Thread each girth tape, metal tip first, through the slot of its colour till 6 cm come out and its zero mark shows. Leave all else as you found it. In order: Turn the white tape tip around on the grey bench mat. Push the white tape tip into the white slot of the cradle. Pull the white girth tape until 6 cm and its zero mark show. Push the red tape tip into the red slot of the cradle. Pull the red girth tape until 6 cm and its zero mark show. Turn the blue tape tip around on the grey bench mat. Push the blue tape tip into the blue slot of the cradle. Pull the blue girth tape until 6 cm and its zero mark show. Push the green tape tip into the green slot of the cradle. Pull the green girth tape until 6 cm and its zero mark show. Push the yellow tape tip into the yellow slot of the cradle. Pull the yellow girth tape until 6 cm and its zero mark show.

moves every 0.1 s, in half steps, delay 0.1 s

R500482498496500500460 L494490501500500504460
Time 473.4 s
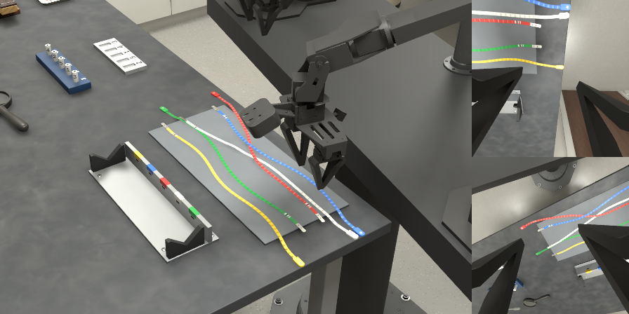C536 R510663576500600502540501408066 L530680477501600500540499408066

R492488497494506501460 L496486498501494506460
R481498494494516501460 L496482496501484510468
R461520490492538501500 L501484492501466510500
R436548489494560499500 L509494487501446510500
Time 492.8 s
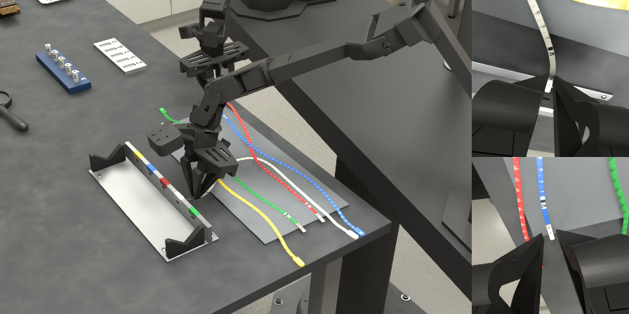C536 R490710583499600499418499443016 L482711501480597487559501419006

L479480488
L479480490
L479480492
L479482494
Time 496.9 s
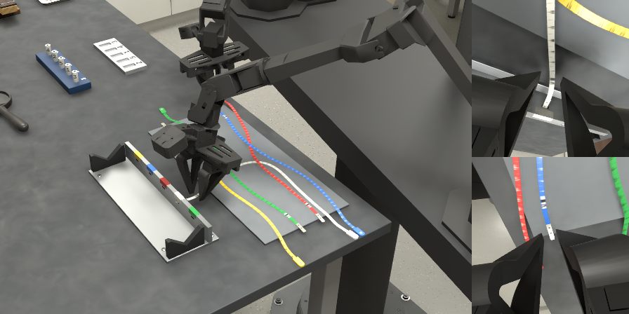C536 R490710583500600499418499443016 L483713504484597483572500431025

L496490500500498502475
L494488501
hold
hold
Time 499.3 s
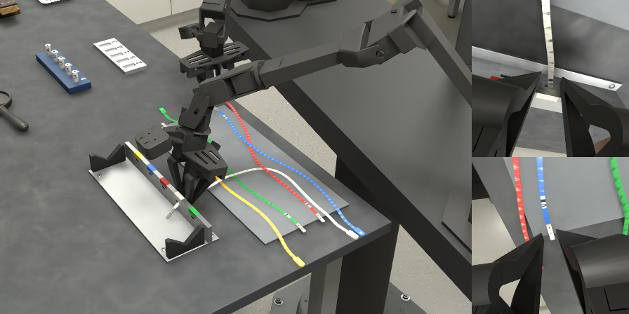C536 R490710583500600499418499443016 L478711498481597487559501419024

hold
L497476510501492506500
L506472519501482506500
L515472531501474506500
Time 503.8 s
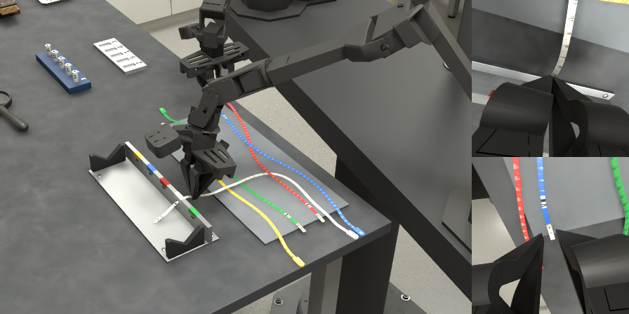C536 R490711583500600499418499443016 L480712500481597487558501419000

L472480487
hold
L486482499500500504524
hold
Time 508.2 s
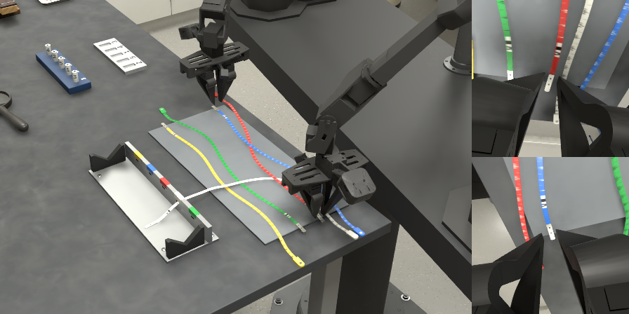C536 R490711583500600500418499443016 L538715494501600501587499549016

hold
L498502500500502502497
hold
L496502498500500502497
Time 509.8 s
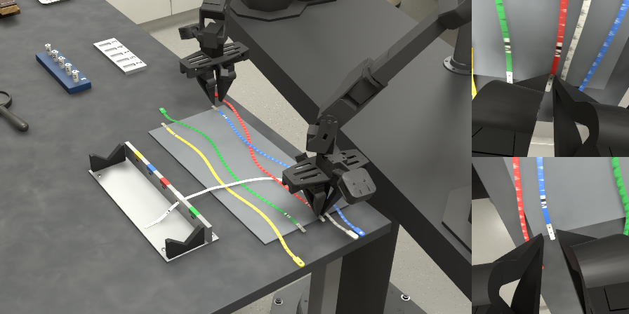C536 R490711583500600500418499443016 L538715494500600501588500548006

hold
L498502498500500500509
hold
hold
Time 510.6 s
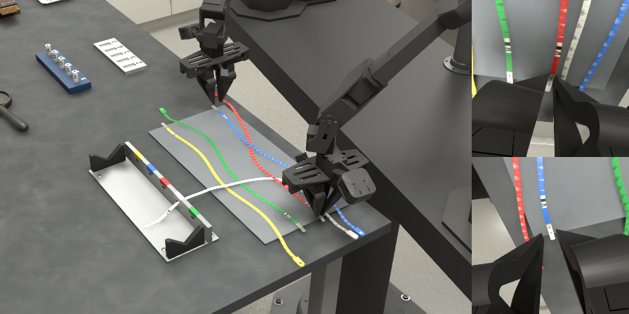C536 R490711583500600500418499443016 L538715494500600501588500548006

L484470504501504506500
L477464509500514504500
L464458518498528502509
L443458532498550502500
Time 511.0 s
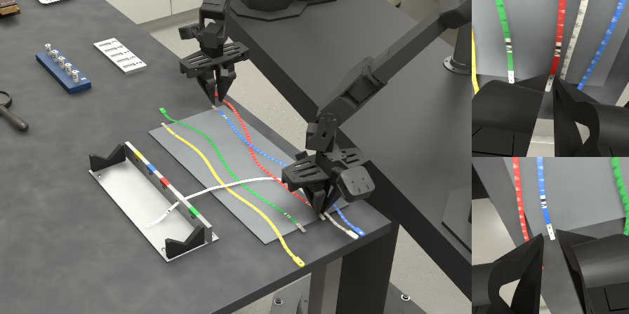C536 R490711583500600500418499443016 L537713495501600500590499543006

L425460548496568502500
L406468562492582503500
L393474572490588503500
L382478581488590505500
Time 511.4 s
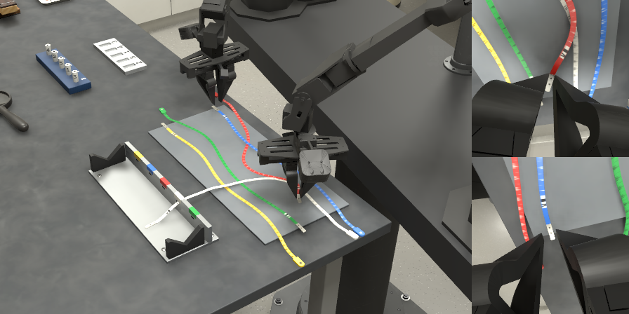C536 R490711583500600500418499443016 L525708503501600497600500502006

L374482586488588505500
L371484588487586507500
L368486584487582509500
L370486562487578513500
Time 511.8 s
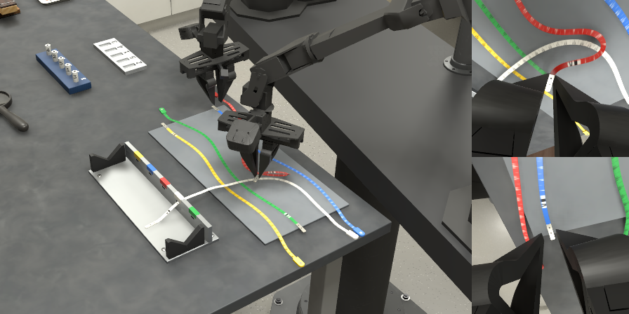C536 R490711583500600500418499443016 L506708516496599491589499454006

L371488534488570515500
L375490499488558517500
L382492472490546517500
L397496457494530515500
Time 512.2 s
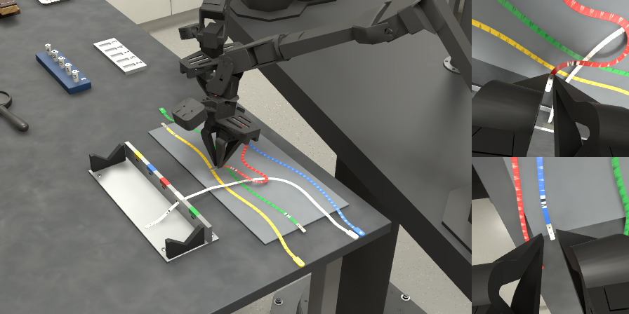C536 R490711583500600500418499443016 L488709519485598487565500424006

L413496453497518512500
L432496463
L449492475
L463488488
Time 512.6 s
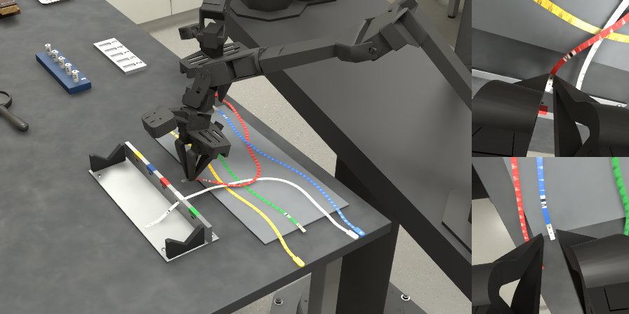C536 R490711583500600500418499443016 L478711512481597487559500419006

L471486495
L478484498
L482482498
L484482498
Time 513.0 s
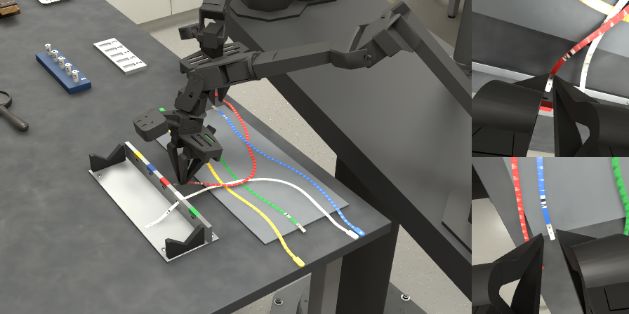C536 R490711583500600500418499443016 L475711512481597487559501419006

hold
hold
hold
L486480498
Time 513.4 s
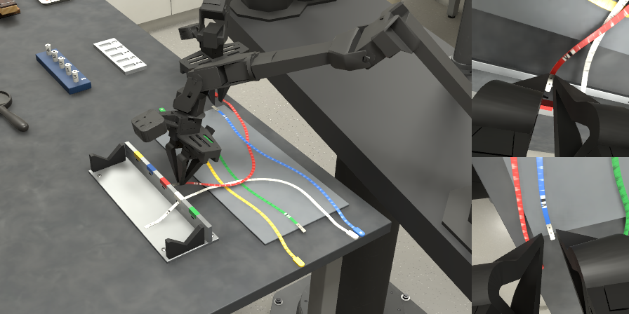C536 R490711583500600500418499443016 L475711511481597487559501419006

L481480496
L479480494
L477480492
L479480492
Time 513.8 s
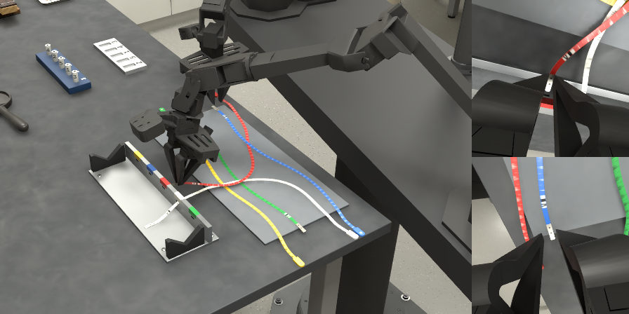C536 R490711583500600500418500443016 L473711510481597487559501419006

L479480492
L479480492
L479480494
L481480496
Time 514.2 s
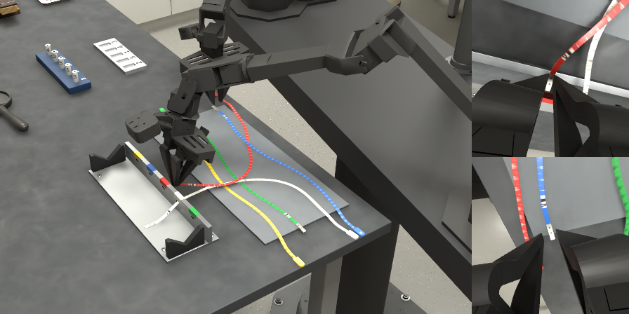C536 R490711583500600500418500443016 L472711509481597487559501419006

hold
hold
hold
hold
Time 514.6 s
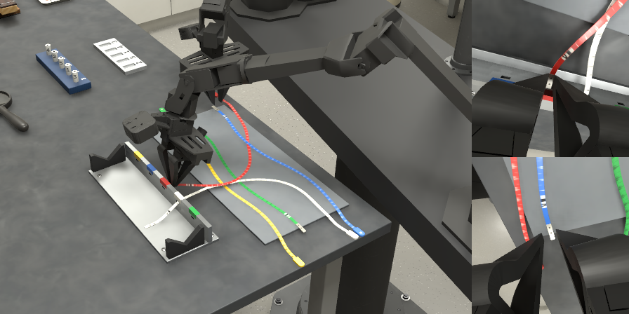C536 R490711583500600500418500443016 L472711509481597487559501419006

hold
hold
hold
hold
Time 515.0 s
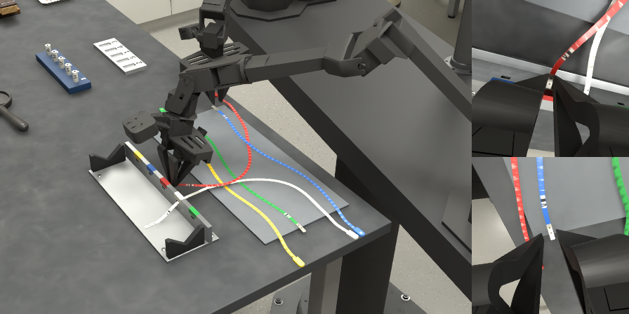C536 R490711583500600500418500443016 L472711509481597487559501419006

hold
hold
hold
hold
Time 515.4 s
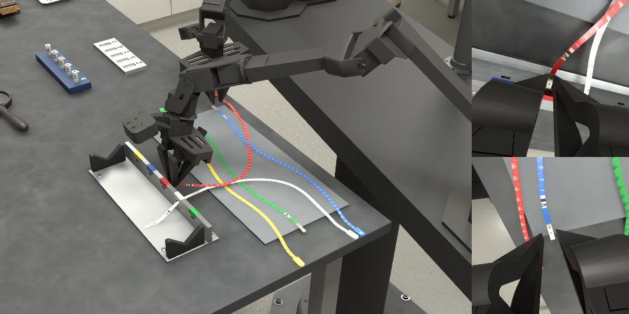C536 R490711583500600500418500443016 L472710509481597487559501419006

hold
L488480499
L486478498
L483476496
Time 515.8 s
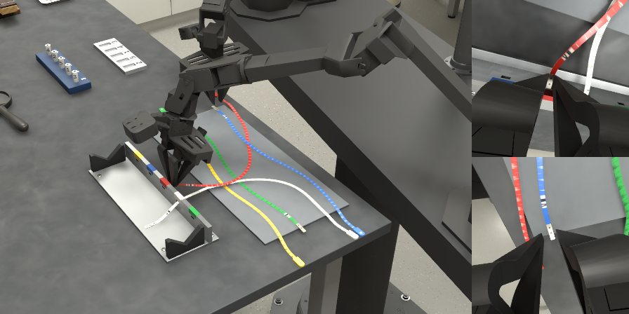C536 R490711583500600500418500443016 L471710509481597487559501419006

L481476494
hold
L485480496
hold
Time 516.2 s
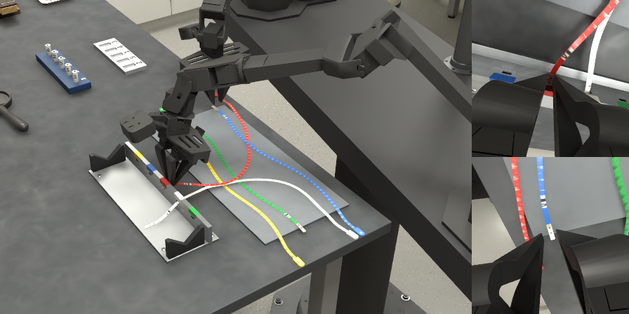C536 R490711583500600500418500443016 L471710509481597487559501419006

hold
hold
hold
hold
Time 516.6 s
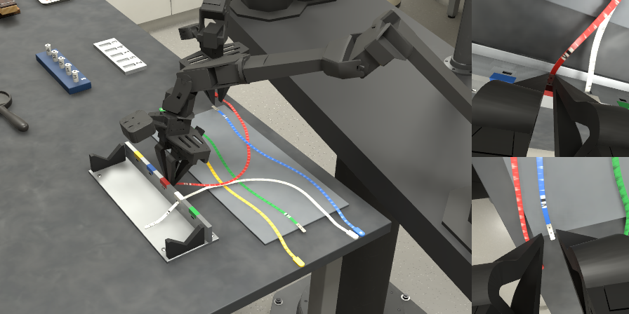C536 R490711583500600500418500443016 L470710509481597487559501419006

hold
L490474503501500506500
hold
hold
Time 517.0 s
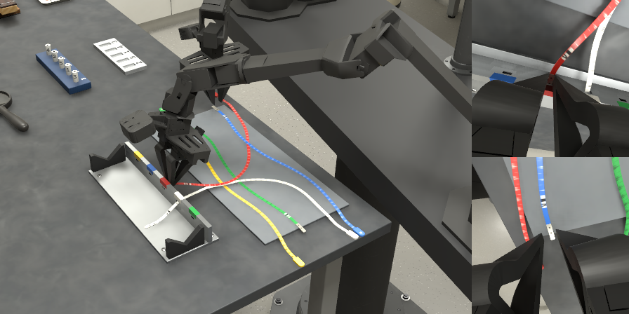C536 R490711583500600500418500443016 L470710509481597487559501419006

hold
hold
hold
hold
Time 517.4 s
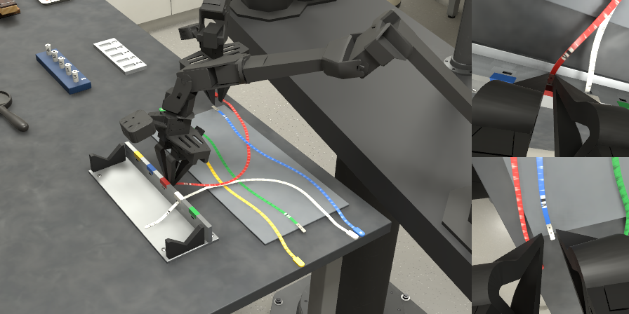C536 R490711583500600500418500443016 L470710509481597487559501419006

hold
hold
L490474503501500506519
hold
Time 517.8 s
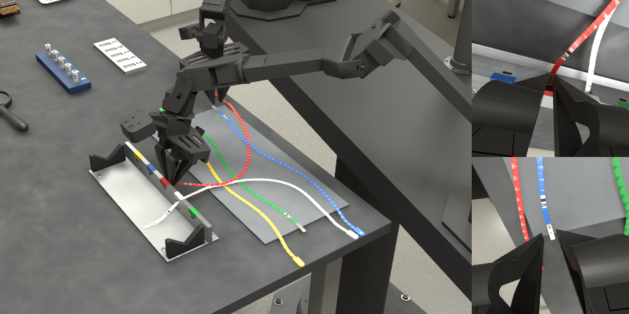C536 R490711583500600500418500443016 L470710509481597487559501419021

hold
hold
hold
hold
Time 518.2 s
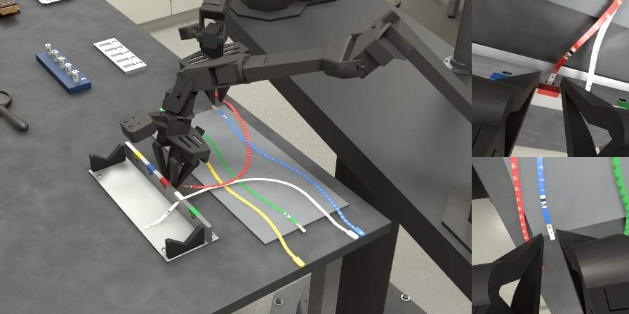C536 R490711583500600500418500443016 L470710509481597487559501419025

hold
hold
hold
hold
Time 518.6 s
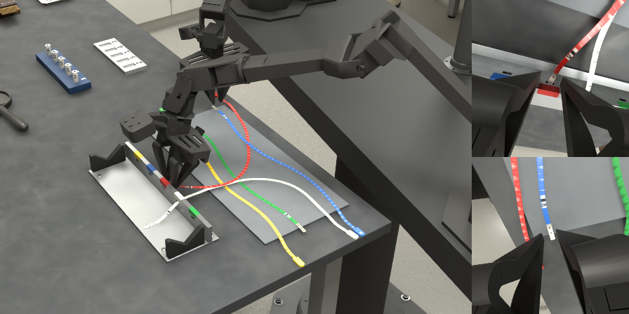C536 R490711583500600500418500443016 L470710509481597487559501419025

hold
hold
L496476504503506506500
L503478508503514508500
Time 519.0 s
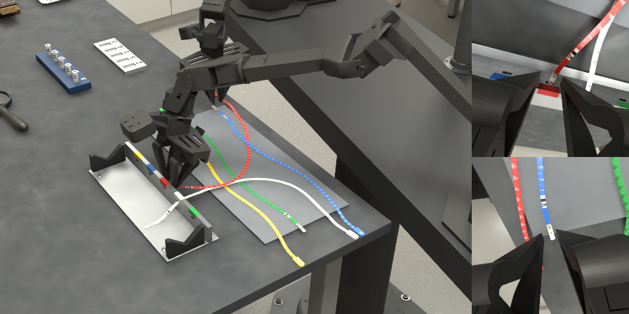C536 R490711583500600500418500443016 L471711509481597487558500418025

L515482512503528508500
L522476518503538510500
L524468520503542510500
L522466518503538510500
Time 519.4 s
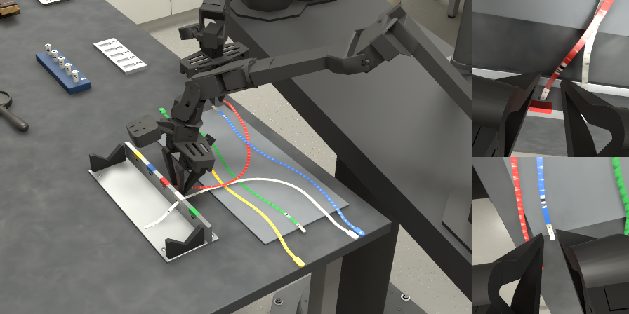C536 R490711583500600500418500443016 L475714510480598490543500410025

L511462513
L499460508503512510500
hold
hold
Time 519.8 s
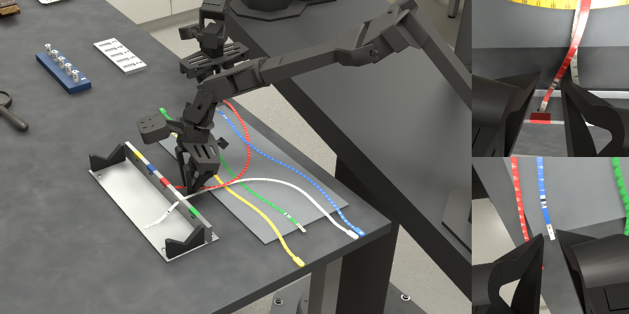C536 R490711583500600500418500443016 L478714510479597493533500406025

hold
L489456507503502510475
hold
hold
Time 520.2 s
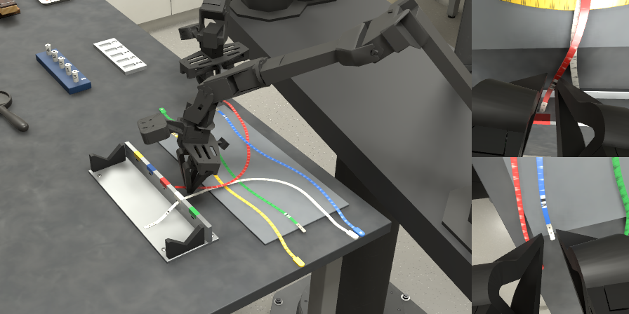C536 R490711583500600500418500443016 L478714510479597493533500406000

hold
L487462511503482508500
L486470522503450506500
L487474528501438506500
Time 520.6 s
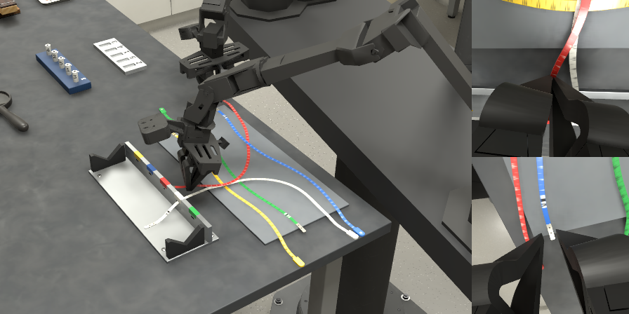C536 R490711583500600500418500443016 L478713511479597491542501409000

L489484525498456504500
L487488513
L477482496500496504500
L466478482
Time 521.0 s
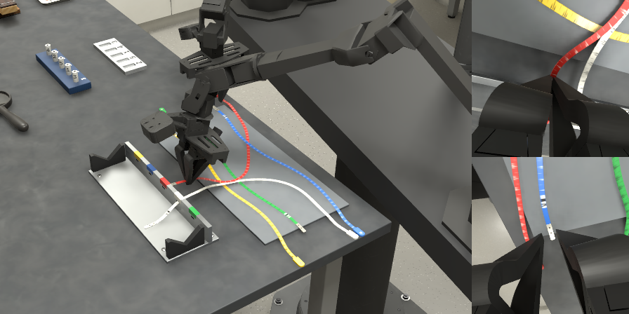C536 R490711583500600500418500443016 L478713514481597487559500419000

L455476473
L452476469
L457476474
L468478485
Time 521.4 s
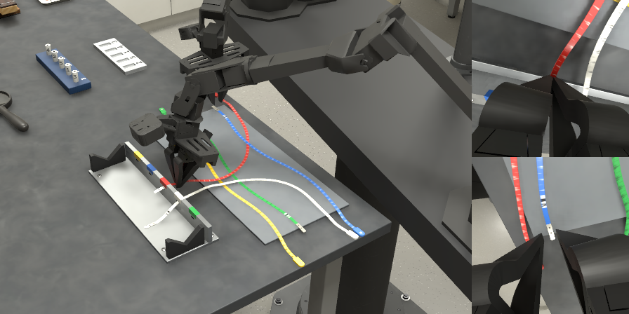C536 R490711583500600500418500443016 L472712509481597487559501419000

hold
L486480501500500504524
hold
hold
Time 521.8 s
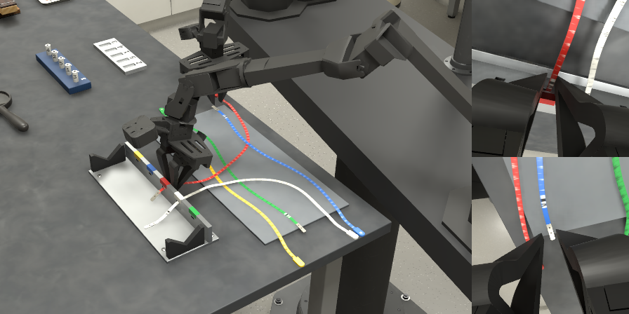C536 R490711583500600500418500443016 L471712508481597487559500419024

hold
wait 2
L499472508503502506500
L512464515503502508500
L522462520
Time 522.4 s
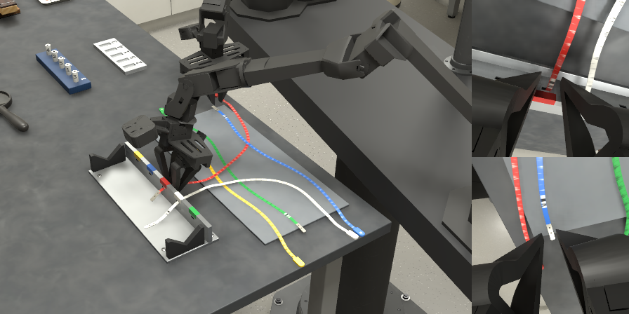C536 R490711583500600500418500443016 L473714508482597486559500419024

L521452526503500512476
L510450523
hold
hold
